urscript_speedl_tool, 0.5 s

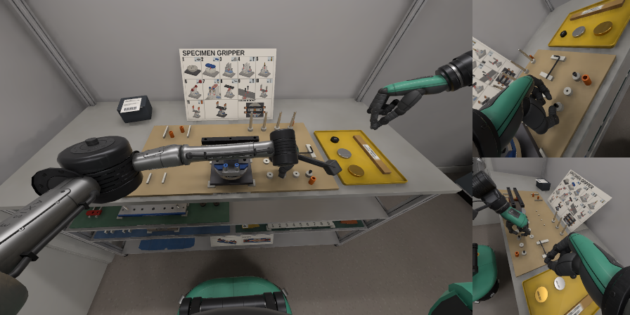R 376 253 349, -23 94 -25, -74 0 67, 0, tips 10 45 123, 21 48 124, 6 44 69, -10 41 61, -21 40 55. L 160 413 317, 1 100 3, -46 3 -89, 6, tips 17 -32 106, 18 -62 108, 6 -43 75, -10 -40 66, -21 -39 59. Base. Head -3 40. Camera 457, 1 74 67, 100 -1 0

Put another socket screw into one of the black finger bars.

speedl(in_tool([0.000, 0.000, 0.000, 0.00, 0.00, 0.00]), a=5) # right
rq_move(254) # right
set_thumb([0.000, 0.000, 0.000]) # right
set_index([0.000, 0.000, 0.000]) # right
set_middle([0.000, 0.000, 0.000]) # right
set_ring([0.000, 0.000, 0.000]) # right
set_little([0.000, 0.000, 0.000]) # right
speedl(in_tool([0.001, 0.002, 0.029, 0.00, 0.00, 0.00]), a=5) # left
rq_move(248) # left
set_thumb([0.000, -0.007, 0.000]) # left
set_index([0.001, 0.005, 0.001]) # left
set_middle([0.000, 0.000, 0.000]) # left
set_ring([0.000, 0.000, 0.000]) # left
set_little([0.000, 0.000, 0.000]) # left
set_base([0.000, 0.000, 0.000])
set_head([0.00, 0.00])
